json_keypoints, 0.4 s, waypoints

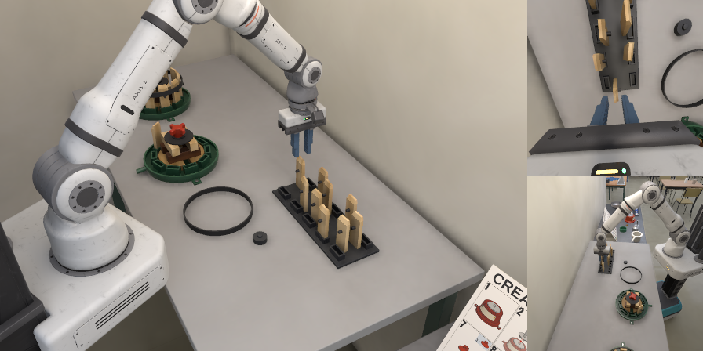R 618 -114 132, 0 0 -100, -90 44 0, 23. Base. Camera -313 -759 896, 62 51 -60, 62 -78 -2
{"arm": {"points": [618.6, -114.3, 251.5, 638.0, -124.0, 131.5, 598.9, -104.9, 131.6]}, "base": [0.0, 0.0, 0.000]}

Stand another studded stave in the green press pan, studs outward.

{"arm": {"points": [617.4, -113.2, 215.1, 636.8, -123.0, 95.1, 597.8, -103.8, 95.1]}, "base": [0.2, 0.0, 0.000]}
